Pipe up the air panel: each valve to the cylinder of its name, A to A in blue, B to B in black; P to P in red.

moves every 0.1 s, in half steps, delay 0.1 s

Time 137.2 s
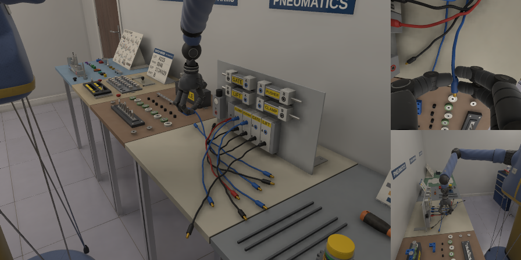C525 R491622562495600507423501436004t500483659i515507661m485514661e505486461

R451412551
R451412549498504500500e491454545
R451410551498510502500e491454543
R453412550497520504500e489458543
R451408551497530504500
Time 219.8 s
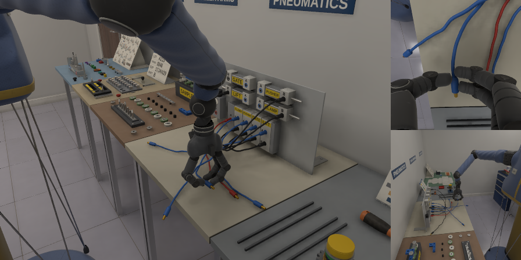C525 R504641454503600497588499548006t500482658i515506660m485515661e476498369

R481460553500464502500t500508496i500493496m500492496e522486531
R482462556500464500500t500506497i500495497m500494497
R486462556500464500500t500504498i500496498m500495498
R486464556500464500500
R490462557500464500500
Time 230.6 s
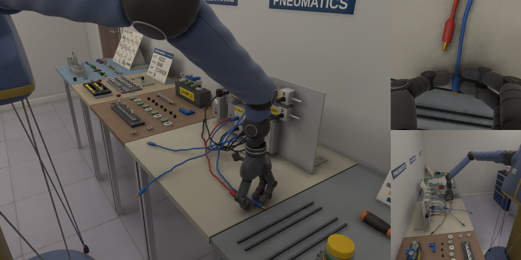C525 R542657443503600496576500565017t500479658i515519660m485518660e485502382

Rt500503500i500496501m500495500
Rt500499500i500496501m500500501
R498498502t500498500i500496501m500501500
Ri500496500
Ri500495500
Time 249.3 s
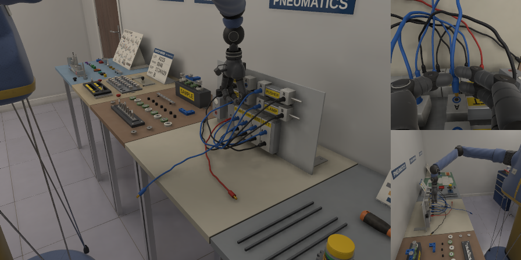C525 R537608541504600503458499591006t500483659i515506661m485516661e504482442

R507500507500504498500
R505502507
R503504505
R501504504
R503500505
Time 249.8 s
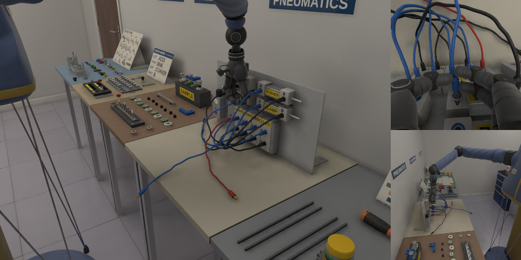C525 R540609543505600503461499592006t500483659i515506661m485516661e504483444

R505496505
hold
Rt500506497m500494497
Rt500507497i500494496m500493497
hold
Rt500510495i500492495m500491495
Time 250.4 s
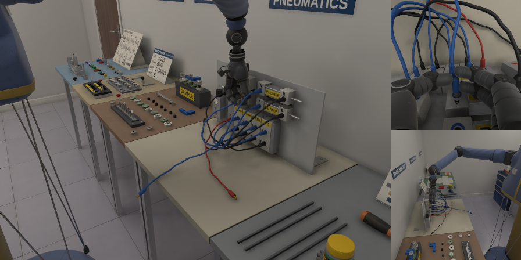C525 R540610543505600504461499592005t500483659i515506661m485516661e504483445

R500494502500498498500t500514492i500488492m500487493
R500496502500496498500t500516490i500486491m500485492
R502496502498494500500
R505496505498492500500m500485492
R509494508
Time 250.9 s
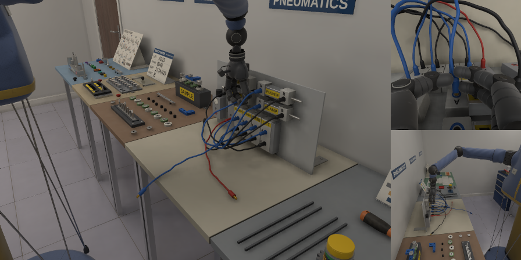C525 R541610543506600503458500591003t500484658i515505660m485515661e505483445

R509496508
R512496511
R516496513
R516494513
R512494511e501498516
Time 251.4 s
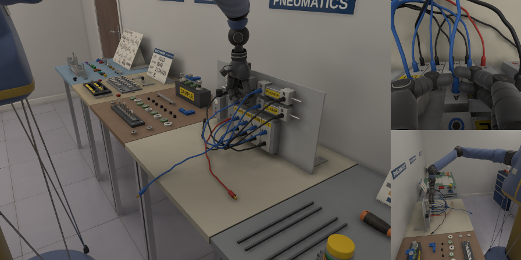C525 R543610544506600503457500590003t500484658i515505660m485515660e505483447

Re501496516
hold
R505494505
R500494502500500500500
R496494499
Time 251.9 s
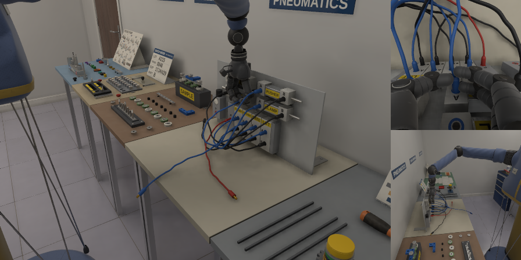C525 R543610544507600503457500590003t500484658i515505660m485515660e505483447

R494494499
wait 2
R496496501t500513492i500490493m500487493
R498496502t500505497i500501497m500495497
Rt500495500i500514499m500505499
R496496499t500491501i500517500m500508500
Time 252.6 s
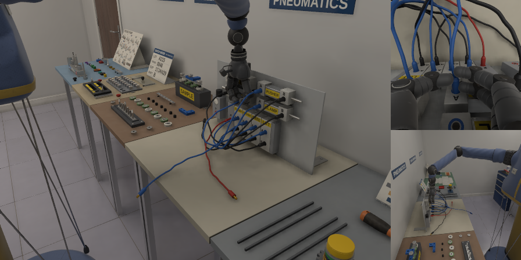C525 R542610544506600503457500590004t500484658i515506660m485515661e505482447

R494496499t500490501i500516500m500508500
R494492499t500494501i500508501
R493478496t500498500m500502500
R487460493
R479438485t500501500
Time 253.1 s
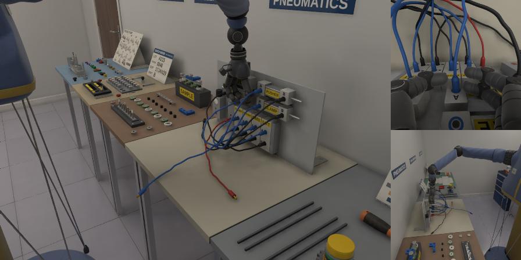C525 R542608544506600503457500590027t500474659i515524660m485524660e504482446

R470420477e493460466
R461408470
R453410462
R440434453498494500500e485456446
R432464445498486500500e482454441
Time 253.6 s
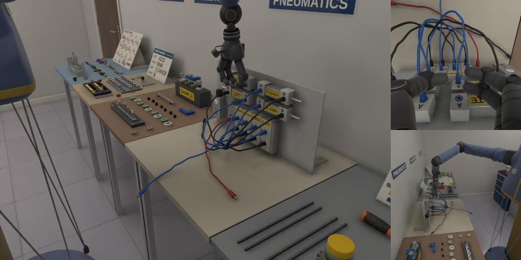C525 R534588537507600504457499590026t500475659i515524660m485524660e502471433

R432490443500476498500e483480435
R435508448502468498500e484504427
R439522449503462496500e484520427
R441526451503462496500e484536427
R439530451505462497500
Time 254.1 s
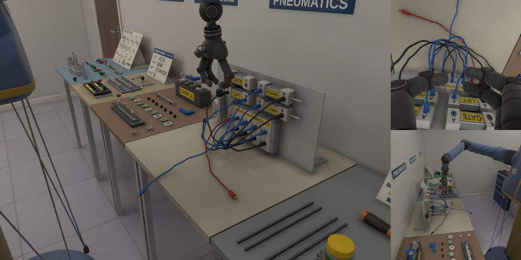C525 R517586523509599507436500577026t500475659i515524660m485524660e497467415

R441530451505462497500
R441530451505462497500
R440528453505462497500
R441528451505462497500e468530426
R443530451506462499500e463532421
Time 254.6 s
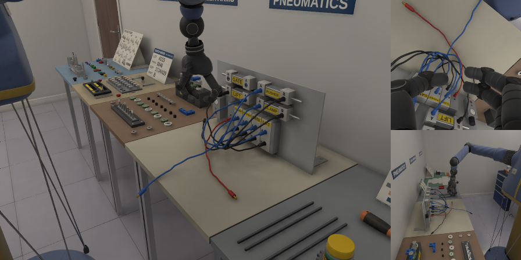C525 R501595509509599515413501550026t500475659i515524660m485524660e491476395

R442534453506462499500e461536423
R444538454506462499500e460538428
R448544457506462499500e459536430
R453548462506462499500e463534441
R458556467506462501500e467534450
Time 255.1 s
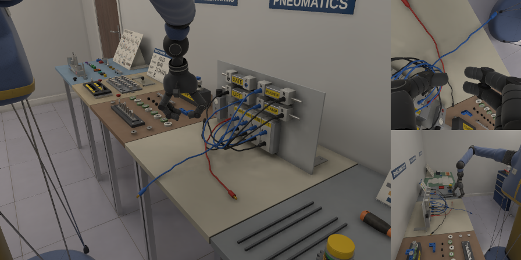C525 R487605497504597522401500516026t500475659i515524660m485524660e481485377

R463562470508462502500e472530459
R470568476508462502500
R478570479508462500500
R483574484506462501500
R484574489506462501500
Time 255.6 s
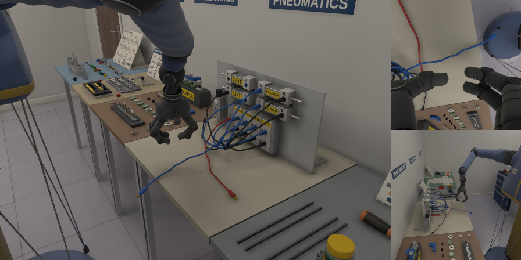C525 R478623489494596528402500480026t500475659i515524660m485524660e476492369

R486574491508462502500
R488570489508466502500e512518519
R488560489504474501500e511522517
R489546494502484500500e504532509
R493524496502494500500
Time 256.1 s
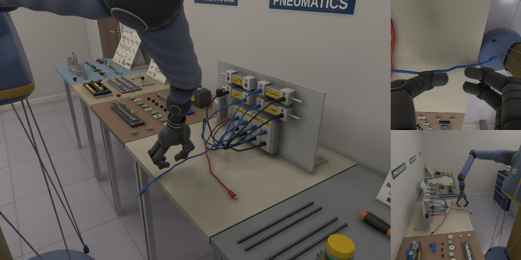C525 R474643486483594529414500450026t500475659i515524660m485524660e480498374

hold
hold
hold
R496518501e501516504
R495536505e504532511
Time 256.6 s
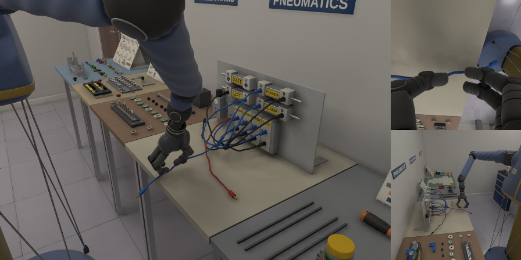C525 R474647485482594529415500447026t500475659i515524660m485524660e480501374

R487540516
R482532529
R472516545
R464502554
R461498559
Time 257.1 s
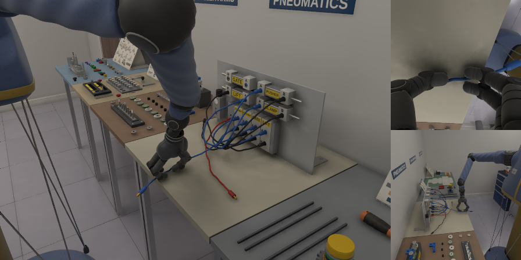C525 R471655491482594529415500447026t500475659i515523659m485524660e484507381

R461498559
R461498559e526512554
R463498560
R465498560
R466500558
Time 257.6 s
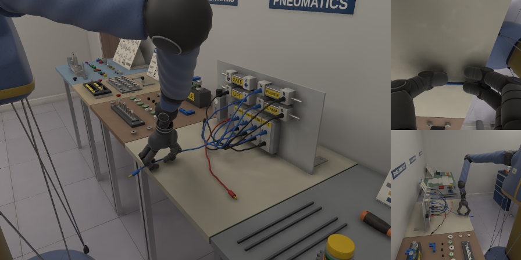C525 R461655507482594529415500447026t500475659i515523660m485524660e491511396

R465498560
R467498561i500502502e520516563
R469498563e521510566
R469498563
R468500565
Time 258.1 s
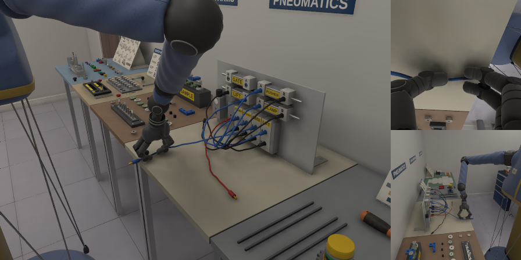C525 R453655524482594529415500447025t500476658i515523660m485524660e497515413

R468502565
R473500564
R473500564i500502502
R475500562e509510567
R475500560e507510565
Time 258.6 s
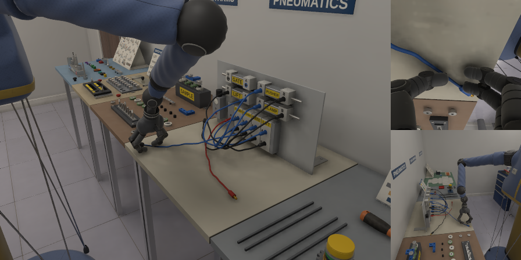C525 R446655541482594529415500447025t500476658i515523660m485524660e500520431

R479500551
R484498538500498500500
R492486519498496498500i500503502
R495476505496492497500
R498472500493482494500i500500499
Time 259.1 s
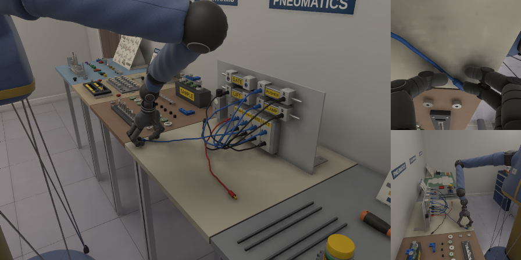C525 R442654552482594528416500446026t500475658i515524661m485524660e502521445

R498476500489474492500i500498499
R500478502488470489500i500498499
R498480498488468489500e506462558
R499480494488470489500
R498484489490470488500
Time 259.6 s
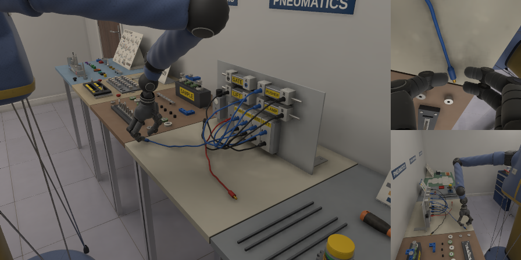C525 R442649552484597516430500428026t500475659i515524660m485524660e504513457

R497494487490470488500
R499500485490470488500
R499506485491470486500
R497508487493470486500
R495504493496482491500
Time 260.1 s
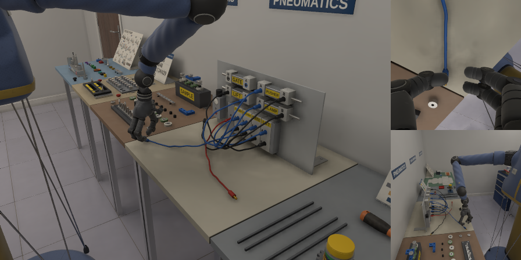C525 R442648548492600504453500412026t500475659i515524660m485524660e504507470

hold
R498498500
hold
R497498504
R501498516500508500500
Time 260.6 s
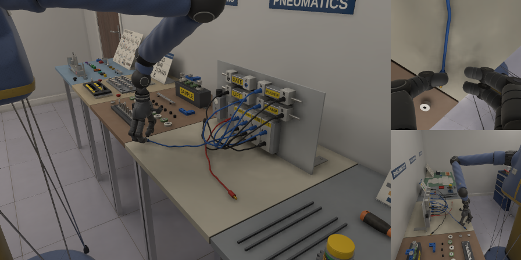C525 R442649547496600502461500408026t500475659i515524660m485524660e503507473

R504498529500514500500e497502516
R506498532500516500500e496500520
R504498529500514500500
R501498516500508500500
hold
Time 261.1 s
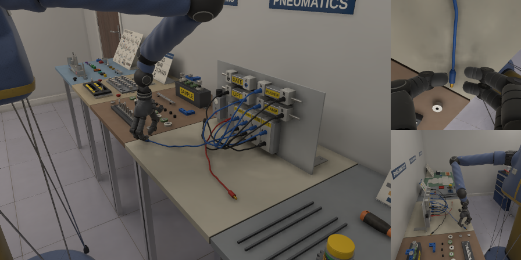C525 R444649553495600502451500413026t500475659i515524660m485524660e502507478

hold
hold
R498518500t500504500i500495500m500495500
R500536500
R498538500t500504500i500495500m500495500
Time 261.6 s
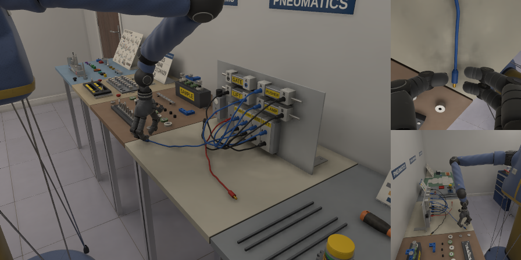C525 R444650554496600502450500413024t500476659i515523660m485523660e502508478

R498528502t500503500i500494500m500495500
R498514500t500503500i500495500m500495500
Rt500503500i500495500m500495500
Rt500504500i500496501m500495500
Rt500499500i500495501m500499500
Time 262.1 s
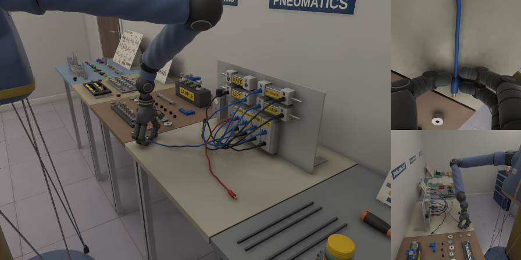C525 R444657554496600502450500413011t500481659i515514660m485515660e502513478

R498500502i500495500
Ri500495500
Ri500495500m500500499
Ri500495500
Ri500495500
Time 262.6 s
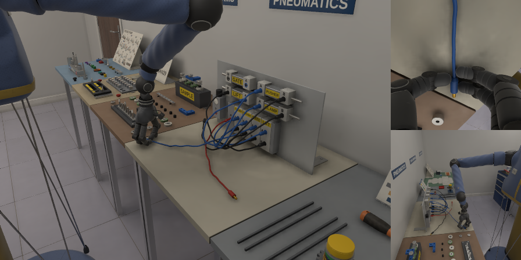C525 R444657554496600502450500413009t500480659i515508660m485515661e502513479

Rt500502500i500499500
Rt500505498i500499499m500497499
Rt500508497i500496498m500494498
Rt500510495i500494496m500492496
R496498499i500494497
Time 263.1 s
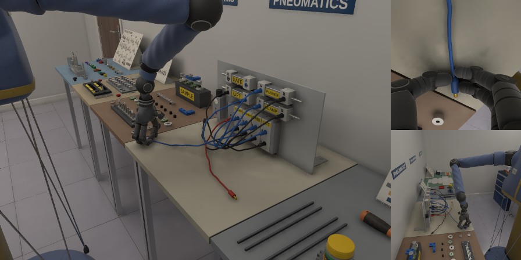C525 R444657554496600502450500413006t500482658i515506659m485515660e502513479

R496484499
R498468498500502500500t500507497m500493497
R501450496500514500500t500505498i500497498m500495498e508466483
R504438491500526500500t500504499i500497499m500496499
R510438480500534500500t500505498m500495498
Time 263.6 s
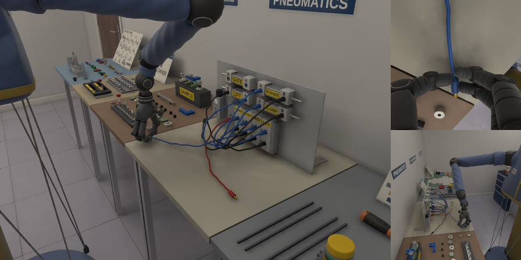C525 R445651553496600503446500416005t500483658i515506660m485515660e502509477

R517446469498536500500t500506497i500496498
R524452462498538500500t500507497i500494497m500493497
R527460457498538500500
R530466455500536500500t500508496i500493496m500492496
R532466454500536500500t500509495i500493496m500491496e501478427
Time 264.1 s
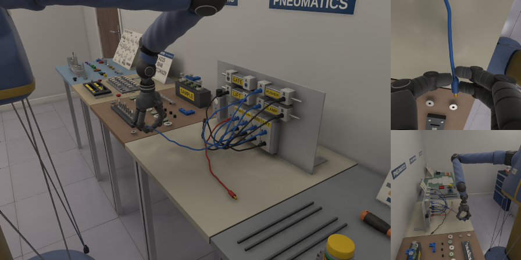C525 R450637545497600504421500438005t500483659i515506660m485515661e505501462

R532468454498536500500e502474429
R532470452498538500500
R534472452498538500500i500493496
R534470454500536500500
R535468458500536500500
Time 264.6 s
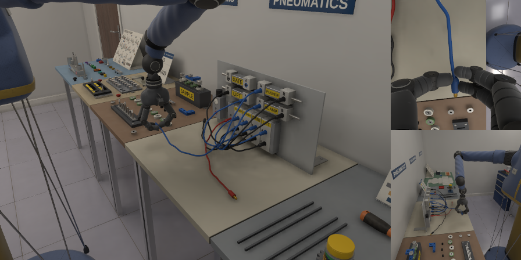C525 R460629532499600505405500470004t500483658i515506660m485514661e505495442

R537466461498536500500e493478437
R539462467498536500500e491474445
R543458472498536500500
R545456481498536500500
R544456487498538500500t500508496m500492496
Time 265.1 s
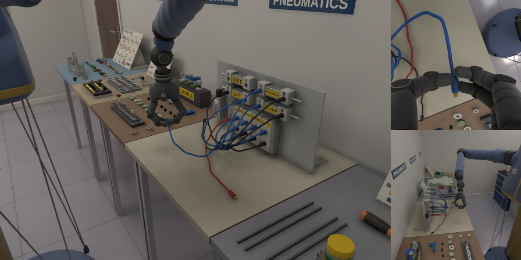C525 R471620521500600505400500503004t500483658i515506660m485514661e502489425

R544454495500536498500t500509496
R545452501500536500500t500509495m500491496
R546452505498536500500t500508496m500492496e496476491
R545454509498536500500t500507497i500494497m500493497e497474495
R545452511498538500500t500508496m500492496e497478493
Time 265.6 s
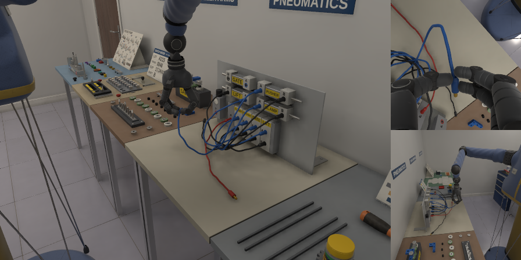C525 R484608520501600504407499537004t500483659i515506660m485514661e500484418

R545450511500538500500t500509495i500493496m500491496e497480495
R545450511500536498500
R543454509498536498500t500508496m500492496
R543454509498538500500t500506497i500496497m500494497e499476506
R545452511500536500500i500495497m500493497e496454509
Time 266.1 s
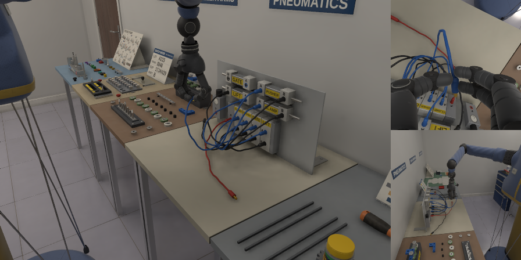C525 R497596522503600504426500567004t500483659i515506660m485514661e499477418

R548454514500536500500t500507497i500494497e497458514
R550460516498536500500t500508496m500492496e501476516
R559468522498528500500t500506497i500496497m500494497e502472529
R571478531498520498500t500505498i500496498e503464544
R577494540500510498500e506478548
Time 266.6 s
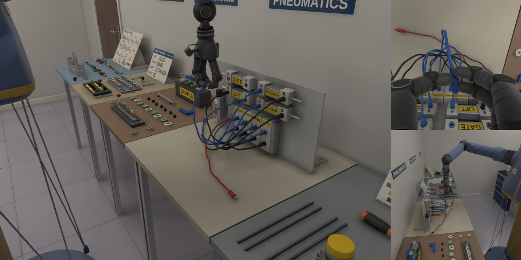C525 R511586526503600502451500587004t500483659i515506661m485514661e499467423

R575514544t500506497e511504555
R567524542t500507496i500495497m500493497e512516551
R552528535t500508495i500494496m500492496e511520547
R537524528t500509495i500493496
R526514522m500491496
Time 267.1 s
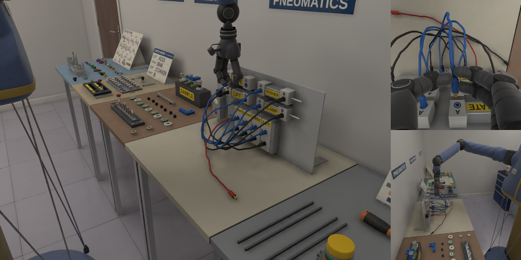C525 R531590537503600502455500589004t500483659i515506661m485514661e502466437

R512506511t500510495i500493496
Rt500507497i500495497m500493497
Rt500505498i500496498m500495498
R496496501
Rm500494497
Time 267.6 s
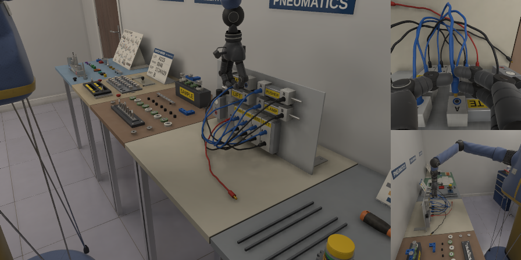C525 R535592539504600502455500589004t500483659i515506661m485514661e502468441

hold
R501498504
R506500509500502498500
R509500514502504498500
R509500514502504498500
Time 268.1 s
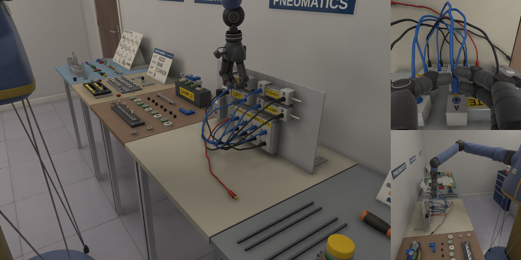C525 R536592540504600502455500590005t500483659i515506661m485515661e502468442

R508500512
R505502507500502498500
R503504505
R502504502
R504500503
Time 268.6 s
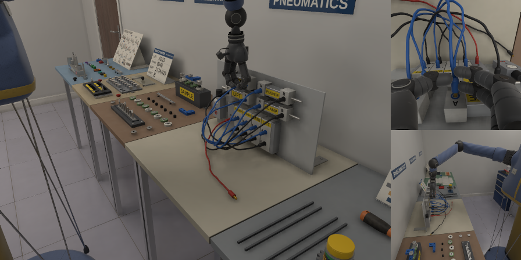C525 R539594543505600503458499591005t500483659i515506661m485515661e503469444

R503498505
R503496505t500506497
Ri500495497m500493497
Rt500508496i500494497
Rt500509495i500493496m500492496
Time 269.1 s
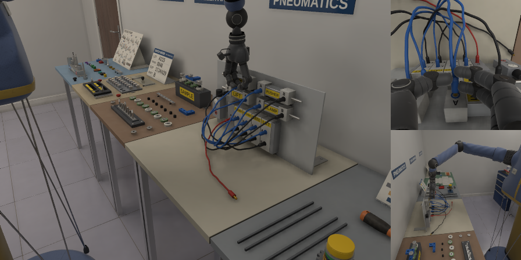C525 R540594543505600503458499591005t500483659i515506661m485514661e503470445

Rm500491496
R502496502500498500500t500514492i500490493m500488494
R500496502500496500500t500517490i500487491m500485492
R502496502498494498500
R505496505498492498500t500517490m500485492
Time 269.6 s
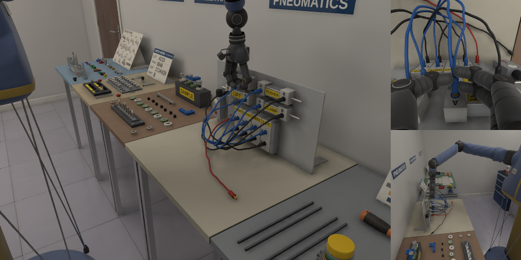C525 R540594543506600503456499590003t500484659i515505660m485514661e503470445

R509496508500494498500
R512496511
R512496511
R516494513e501500523
R517494516e501498525
